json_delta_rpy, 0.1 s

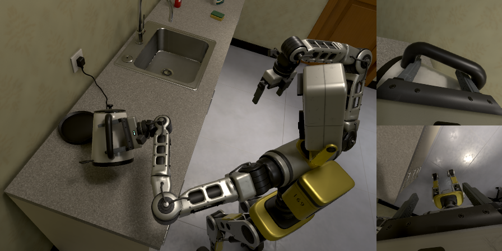R 279 21 369, 0 0 -100, 0 -100 0, 110. L 417 599 223, 27 93 -24, 74 -4 68, 86. Camera -138 703 1010, 49 -40 -77, -47 -87 15

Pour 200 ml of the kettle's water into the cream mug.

{"left": {"position": {"x": 0.4, "y": 5.9, "z": 3.1}, "rotation": {"roll": 1.1, "pitch": 3.1, "yaw": 0.6}, "grip": 1.00}}
